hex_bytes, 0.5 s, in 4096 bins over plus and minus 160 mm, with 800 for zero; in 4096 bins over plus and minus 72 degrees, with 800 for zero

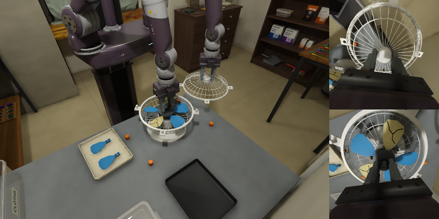R -1 493 557, 0 100 0, 87 0 50, 29. L 207 486 769, -1 100 0, 99 1 -11, 41. Base. Camera 632, -1 68 74, 100 2 0

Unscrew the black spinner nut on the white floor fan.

7FE8047FC7F57FB1C2FDF803803801800800800AB8800800800
